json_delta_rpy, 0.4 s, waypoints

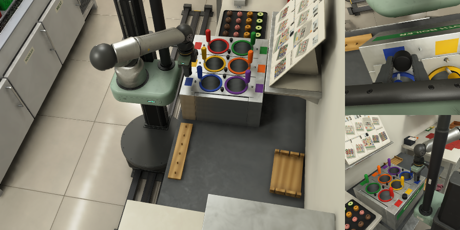R 62 294 241, 1 0 -100, -100 7 -1, 33. Base. Camera 1207 606 1501, -56 -21 -80, -21 97 -11

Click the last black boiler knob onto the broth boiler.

{"arm": {"position": {"x": -39.9, "y": -2.7, "z": -12.2}, "rotation": {"roll": -0.1, "pitch": 0.4, "yaw": 3.5}, "grip": 0.21}}
